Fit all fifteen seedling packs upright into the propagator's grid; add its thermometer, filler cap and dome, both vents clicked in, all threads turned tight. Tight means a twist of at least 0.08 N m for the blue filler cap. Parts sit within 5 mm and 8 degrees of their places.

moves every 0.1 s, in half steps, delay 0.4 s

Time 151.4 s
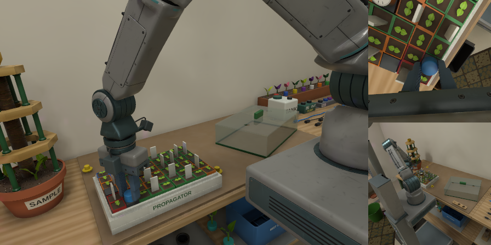C520 R466591364500600500582500443029e521468336

R502498498500618500500
R500498498500610502500
R500498498500572500500
R499500496498530500500
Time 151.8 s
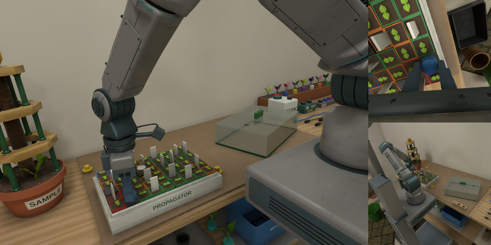C520 R466590364500600500515500401029e521472327

hold
hold
R499500496500500500510
R499500496500500500507
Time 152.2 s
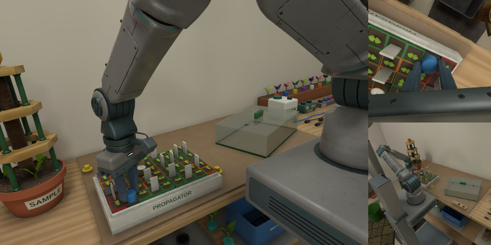C520 R466590365500600501448501415028e520477320

hold
hold
R503494504
R510474511
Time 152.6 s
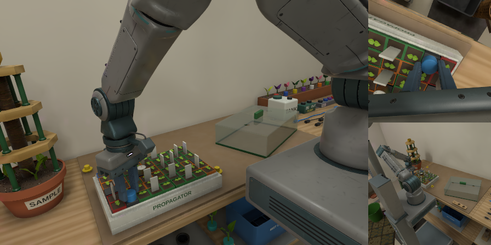C520 R466590365500600500446500416028e520477320

R523454521500496500500e521468505
R547452546498490500500e525454521
R568464569500484500497
R583478585500478500500
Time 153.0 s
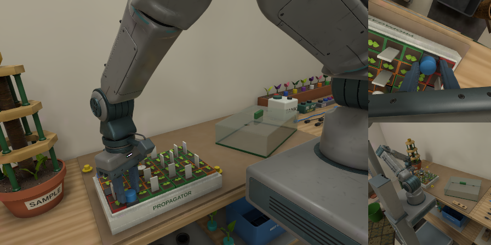C520 R466590364500600500446500416035e521477320

R587484587500474498500
R587488587500472498500
R585488587502470498500
R585490587502468500500
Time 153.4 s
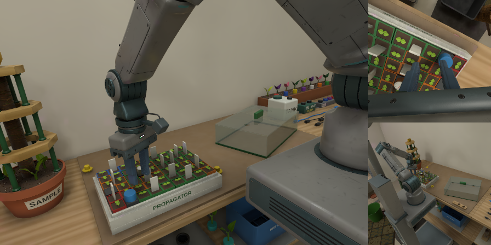C520 R474582372500600500451500413032e525468324

R584490585502466500500
R587490587500464498500e518472572
R587490587500462498500
R584490585502462498500
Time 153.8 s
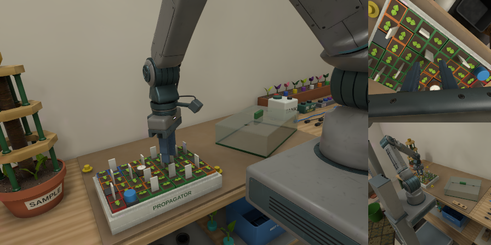C520 R489579388500600500467500406032e529459338

R584490585502462500500
R584488585500460498500
R585488587500460498500
R585490587502462498500
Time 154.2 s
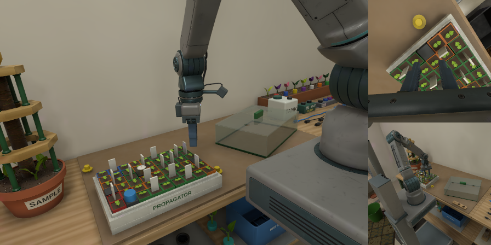C520 R509577408500600500494500400032e533452353

R586490585502462500500
R584490585500462500500
R584488585500464498500e527502567
R584490585500466498500e525506563
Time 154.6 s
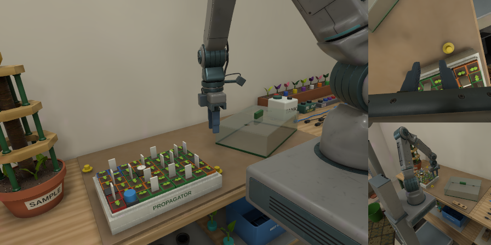C520 R526574425500600500521500402032e539448369

R584490585502468498500e527508565
R586490585500470500500e531510566
R586490585500472500500
R584494585500474498500
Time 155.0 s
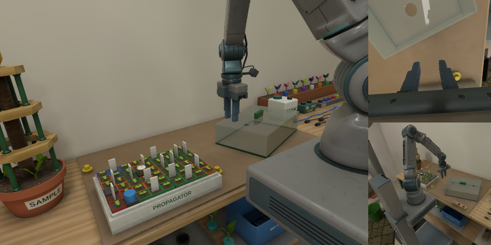C520 R543572442500600500546500411032e546447384

R580498582502476498500
R566506568502482500500
R549514548500490500500
R526512525500496500500
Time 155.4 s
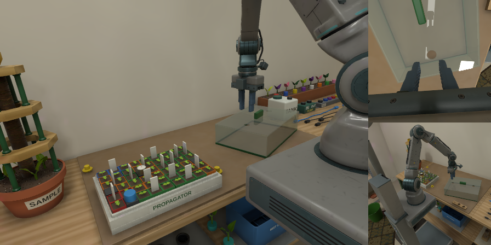C520 R560570460499600500564500423032e552449397

hold
hold
hold
R498524500
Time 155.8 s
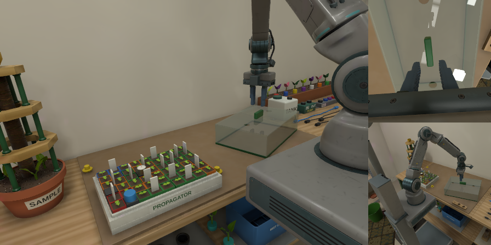C520 R574571474500600500573500432032e558454409

R498546498
R498554498
R500542500
R500526500
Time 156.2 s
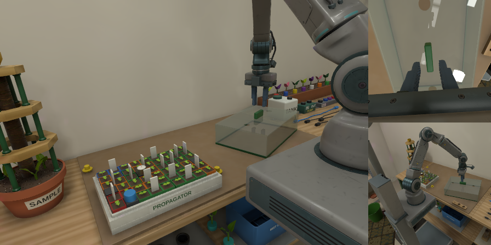C520 R575572475500600500574500433032e558454410

R500514500
R500506500
hold
hold
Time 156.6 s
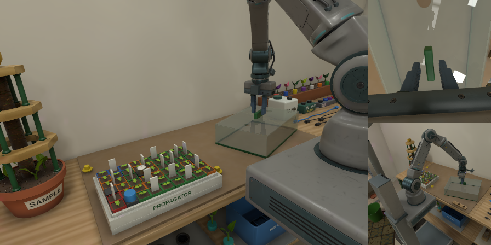C520 R575580474500600500574500432032e557459415

R500500500500502500478
hold
hold
R500500500500500500495
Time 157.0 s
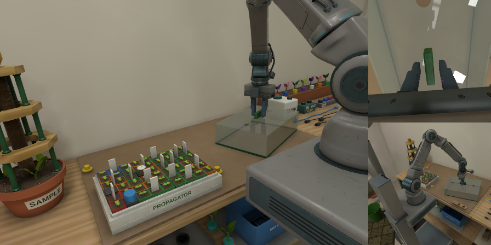C520 R575583474500600500574500432032e557460416

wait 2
R498470498
R493440493
R475416479
R454412460500502500500
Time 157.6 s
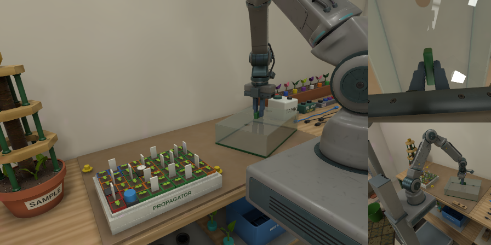C520 R575583474500600500573500432014e557460416

R432426445500504500500e484454411
R420446434500506500500
R413466429500508500500
R411478426500508502500
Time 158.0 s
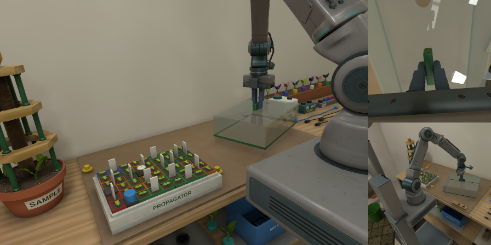C520 R572571472500600500573500432014e557454409

R411486424498508502500
R409488424498508500500
R409488426498510500500
R409488426500510502500
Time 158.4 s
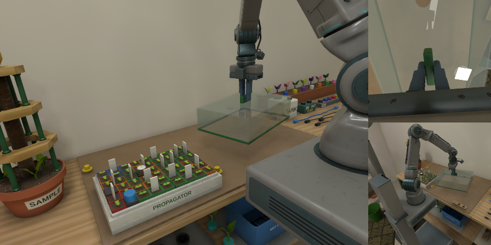C520 R555561459500600500570500428014e554446392

R409488426500510502500
R409490426500508500500e484498444
R409490424500508500500e480502446
R409488424500510502500
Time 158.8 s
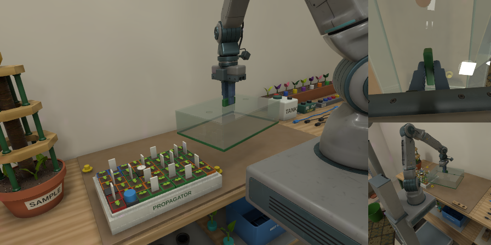C520 R537559443500600500565500424014e552443379

R411486424498510502500
R411488426498510500500
R409490426500508500500
R409492424500508500500
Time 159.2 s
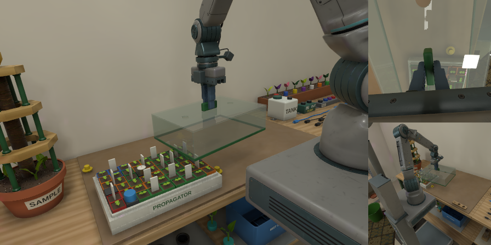C520 R518557428501600501559500419014e550442368

R409498424500508502500
R411510426500506502500
R416532433500504502500e450536462
R429550441500504500500
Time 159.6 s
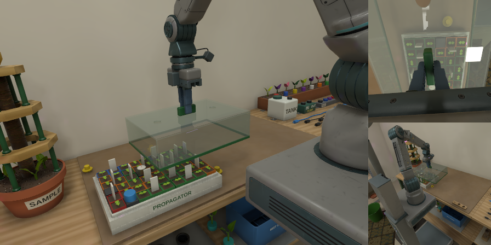C520 R502555415501600500554500416014e546443358

R454560462
R477556483
R494534497
hold
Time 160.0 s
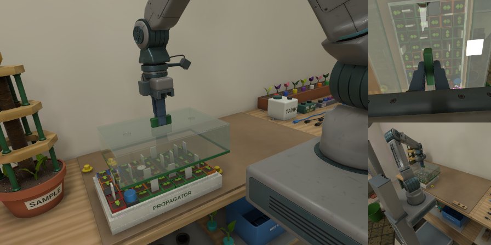C520 R484557400500600501550500413014e538448350

hold
hold
hold
hold
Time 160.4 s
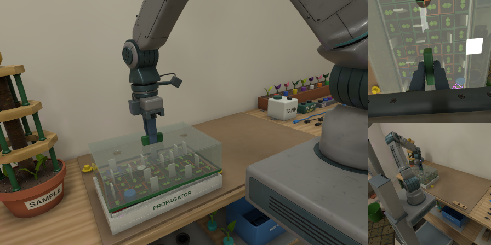C520 R477569394500600500549500413014e530455348

R498504500
R496510501500498500500
R496514501
R500514502
R502512502
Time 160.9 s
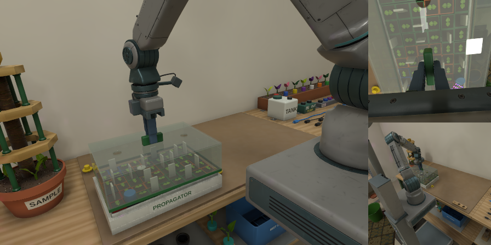C520 R478568394500600500549500413014e530455348

R500512500
R500510500
R500508500
hold
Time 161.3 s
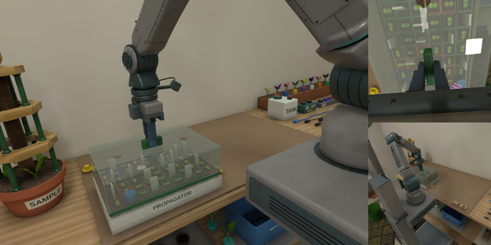C520 R477572394500600500549500413014e528456348

hold
hold
R502504500501500504512
hold
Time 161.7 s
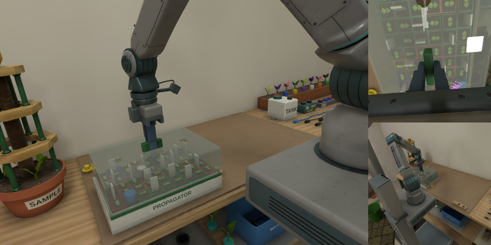C520 R477573394501600500550499413014e527458348

R502502502
hold
R500482500
R500456500
R519438505498498502500
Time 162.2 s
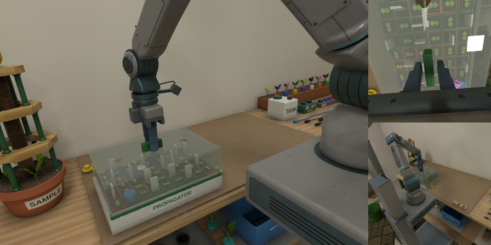C520 R477574394500600500550500413026e527458348

R553440517495494505500
R585454529491490507505
R602468534489484510500
R606482534488480514500
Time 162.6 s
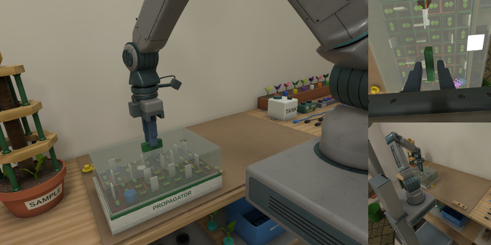C520 R477568394500600500550501413026e529456348

R606492534486478516500
R602510534488480516500e556476551
R595532533490482514500
R582558527493486509500
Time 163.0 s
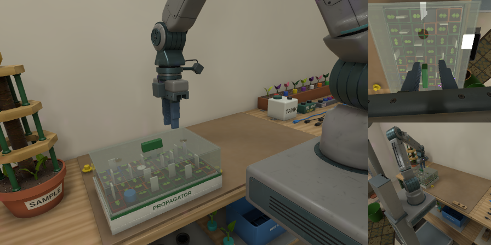C520 R494559400494600494557499418031e544444355

R564582523495490507500
R545600516
R526608511498496502500
R515600504500498500500e436556563
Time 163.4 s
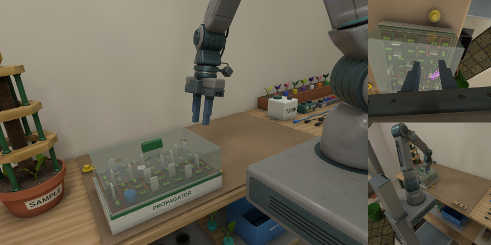C520 R514563406484597484568500426031e556439366

R506580503
R502550500
R500522500
hold
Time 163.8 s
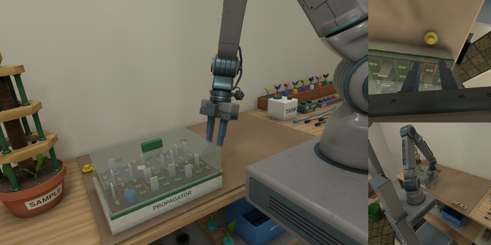C520 R522583409481596481570500429031e546446379

hold
hold
hold
R502522498
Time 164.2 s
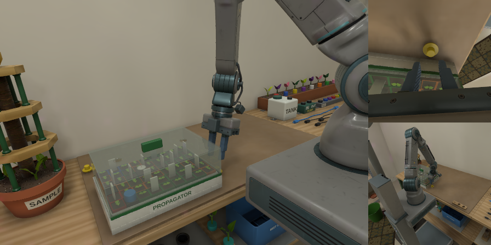C520 R523592409482597482570500429031e539453387

R503544495
R503554495
R502542498
R500526500
R500514500
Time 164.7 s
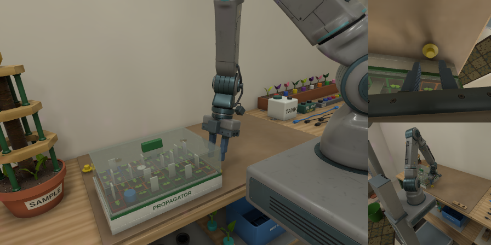C520 R523594409482597482570500429031e539454388

R500506500
hold
hold
R500500500500498500482
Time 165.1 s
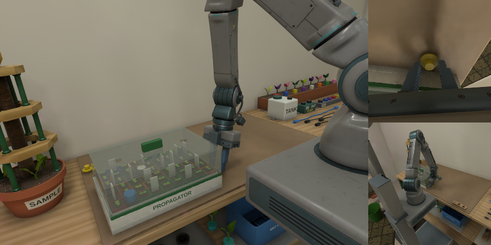C520 R523602408481597482570500429031e535460394

hold
hold
hold
hold
R500500500500500500495
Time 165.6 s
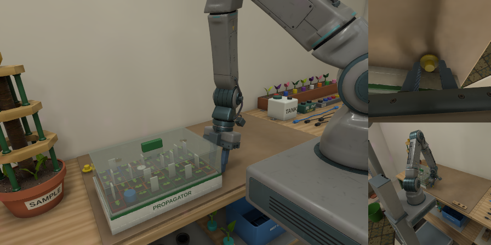C520 R523603408481597482570500429025e534461395

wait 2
R500470500
R500436500
R502404498
R500390498
R496382499e569430416
R490382497e572440423
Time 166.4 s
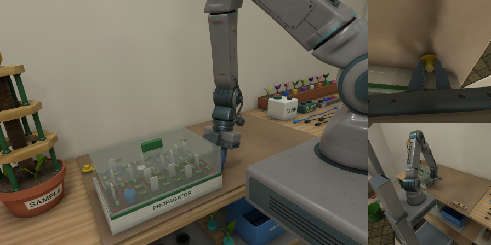C520 R523601409482597482571500429017e535459394

R467390494500492500500e562456437
R441406494500484500500
R416432491500472500500
R402460491500466500500
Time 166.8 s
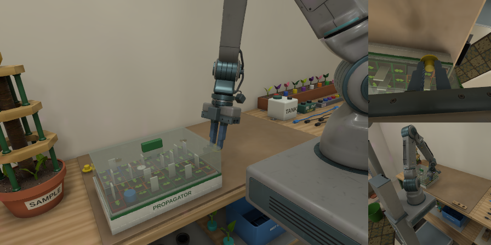C520 R523583408482597482571500429017e548445379

R414488492498472500500
R437506495498482500500
R467510498
R488506498
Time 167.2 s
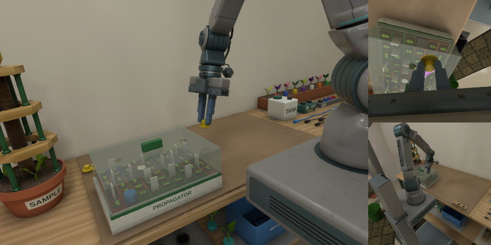C520 R515562408483597481576500435017e556439369

hold
hold
R498512502500498500500
R496524503
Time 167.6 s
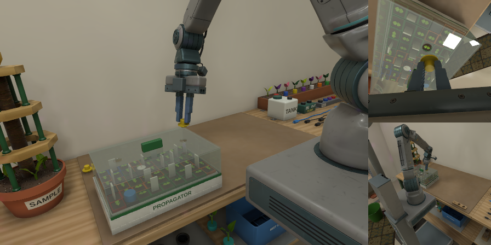C520 R499560406487597477586499449017e548443369

R498536502
R500540500
R502540500
R500534500
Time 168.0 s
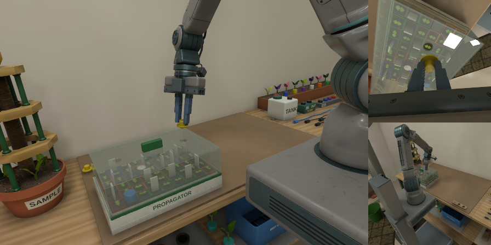C520 R499561406487597477586500450017e547443369

R500526500
R500518500
R500510500
R500506500
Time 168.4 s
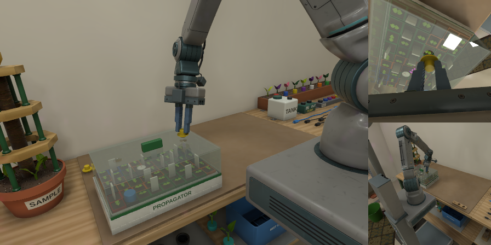C520 R498568406487597477586500450017e542446372

hold
hold
R500512500
R500520498
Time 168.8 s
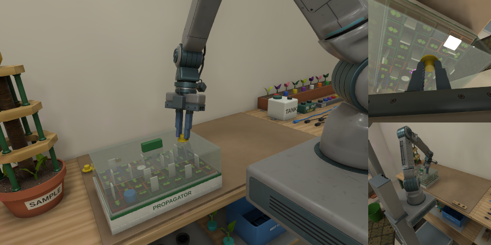C520 R498572406487596477586500450017e540448373

R500528498
R497532496
R497532496
R499528496
R500516498
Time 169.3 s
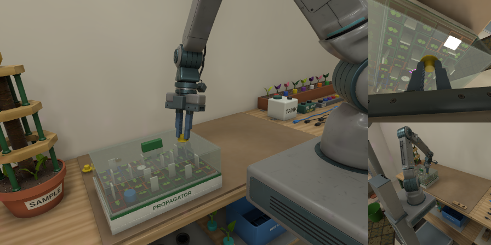C520 R498572406486596477586500450017e540448374

R500504498
R500496500
R500488500
hold
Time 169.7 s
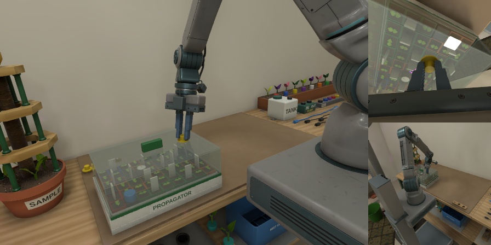C520 R498573406486596477586500450017e539449374

hold
R500496500
hold
hold
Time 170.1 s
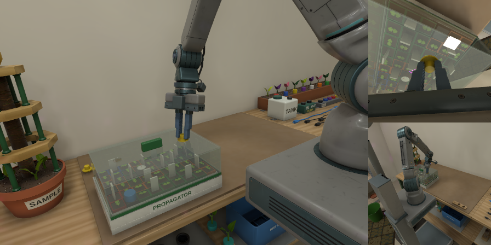C520 R498572406488597478586499450017e540448373

R502502500
R502506500500500502510e494506499
R500506500500500502506
R500502500
hold
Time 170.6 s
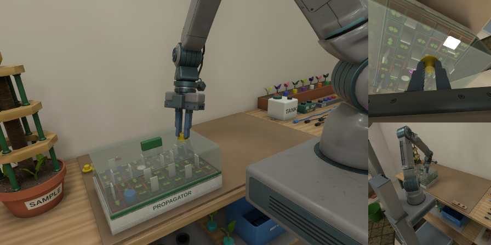C520 R498571406488597478587500450017e541448373

R500496500
R496472501500498500500
R484448504502494502500
R443454512507476507500
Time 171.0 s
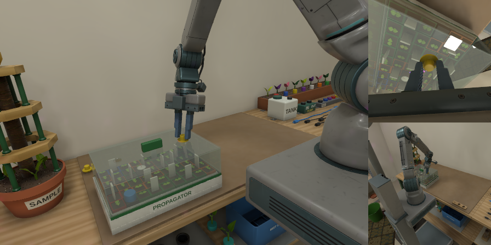C520 R498572406487597478587500450023e540448372

R402476522514458512508
R383502526518444516500
R386514526523438519500
R396518522525436519500
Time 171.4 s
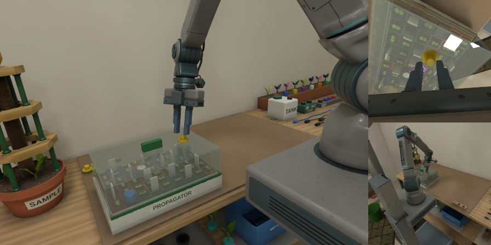C520 R497567407487597478587501451023e543446371

R402520522525436517500
R406522521524436515500
R408522521526436515500
R410520521528436512500e459546510
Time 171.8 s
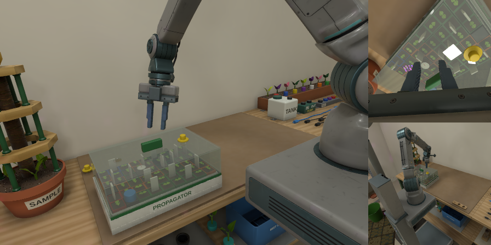C520 R479565411484597483597512479031e535452373

R410520521530436512500
R408522521530436510500
R406522521529438508500
R398528522531438508500
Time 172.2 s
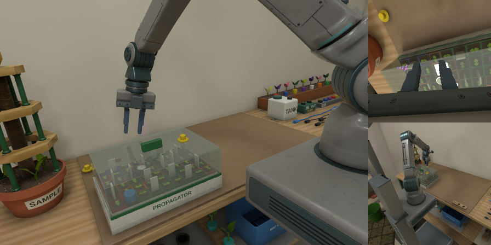C520 R457570416478597492592523532031e527460377

R392536523531438506500
R392550523529446504500
R400562520525456503500
R427564512516470502500
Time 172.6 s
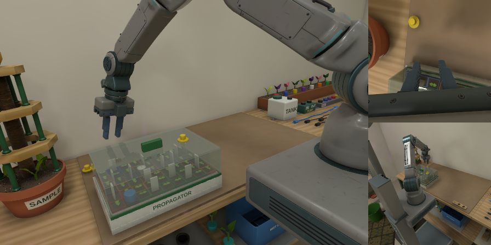C520 R438574420473596501566518573031e518471379

R461556507508486503500
R486532504502496502500
R496512503
hold
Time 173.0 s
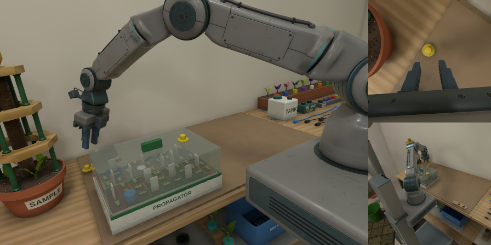C520 R417584425468595508533503594031e507492383

hold
R504522497
R505546495
R506556497
